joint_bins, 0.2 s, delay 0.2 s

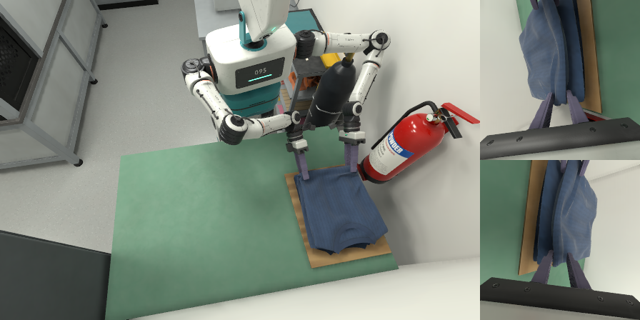R joints 90 -7 -114 98 -141 86 35, 503 81 887, 77 -1 -64, 63 -12 77, 34. L joints 94 73 -121 118 -154 31 -18, 545 293 887, 74 -20 -64, -63 12 -76, 34. Torso joints 357. Base. Camera 803 -316 1823, -45 15 -88, 35 94 -2

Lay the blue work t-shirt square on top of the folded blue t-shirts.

128 128 131 132 131 131 130 68 132 133 126 134 136 132 120 68 128 128 128 128
